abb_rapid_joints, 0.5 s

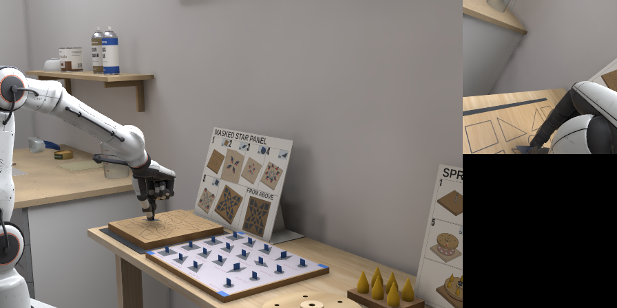R joints 1 3 118 33 26 -59, 635 63 60, 10 4 -99, 94 32 11, 0, tips 22 59 176, 24 76 178, 9 64 89, -15 61 79, -31 59 72. Torso joints 411. Base. Camera -714 -1311 563, 78 61 -17, 61 -79 -3
MoveAbsJ [1.5,2.8,117.8,32.9,26.2,-58.8], vmax, fine, tool0;
g_MoveTo 0.0;
Set_thumb [21.6,58.7,176.3];
Set_index [24.0,75.9,177.8];
Set_middle [9.1,63.7,89.0];
Set_ring [-14.7,61.2,79.3];
Set_little [-31.3,59.2,71.9];
Set_torso [411.2];
Set_base [0.0,0.0,0.0];

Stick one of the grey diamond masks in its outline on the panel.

MoveAbsJ [1.5,3.7,119.0,36.4,24.4,-61.9], vmax, fine, tool0;
Set_thumb [22.4,67.6,173.3];
Set_index [25.2,67.4,174.8];
Set_middle [9.0,63.7,88.8];
Set_ring [-15.0,61.7,78.9];
Set_little [-30.4,58.8,72.4];
